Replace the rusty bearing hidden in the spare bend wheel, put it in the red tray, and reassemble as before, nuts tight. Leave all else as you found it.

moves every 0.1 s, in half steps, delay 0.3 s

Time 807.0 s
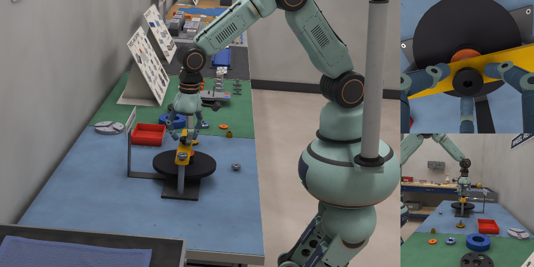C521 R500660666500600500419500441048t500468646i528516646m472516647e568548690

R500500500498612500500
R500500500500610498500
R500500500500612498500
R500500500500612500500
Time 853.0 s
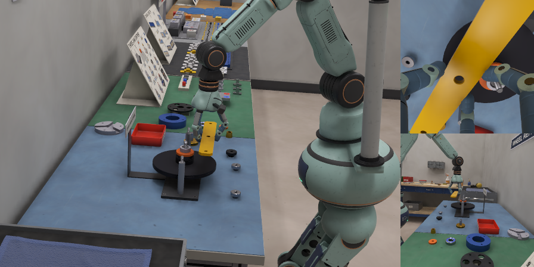C521 R516658665499600500400499506044t500464647i523514645m477514645e580541691

R551560497
R530560497
R514556499
R504548501
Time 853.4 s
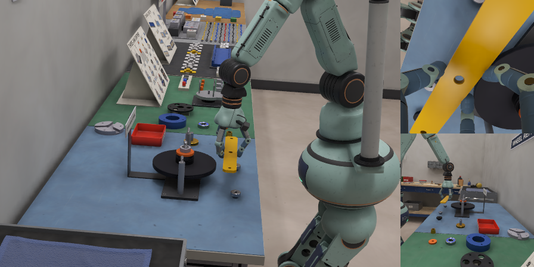C521 R534670664500600500400500506044t500463647i523514645m477514645e582539690

R500540502
R500532500i500489498m501490498
R500522500
R500514500
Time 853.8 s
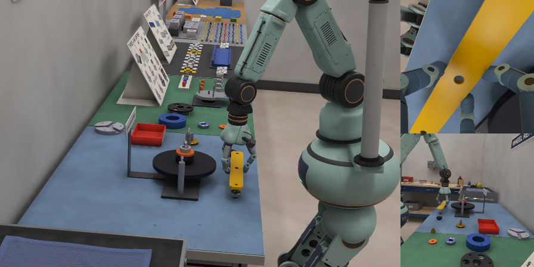C521 R538682664500600500400500506044t500463647i523514645m477514645e576544686

R500506500
hold
hold
Rt500509498i499496499m501496499
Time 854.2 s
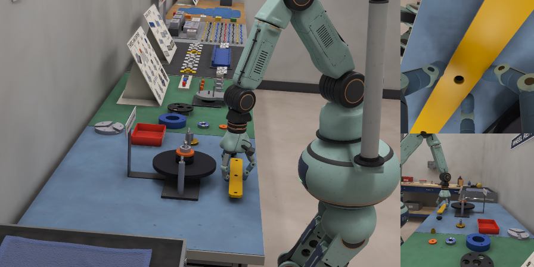C521 R538688664500600500400500506044t500463647i523514645m477514645e572547684

R500500500t500501500i500500501m501500500
R500498500t500498500i502501500m498501500
Rt500496500i504501500m496501500
Rt500490499i514506500m486506500
Rt500489500i518508501m482509501
Rt500496500i512506501m488507501
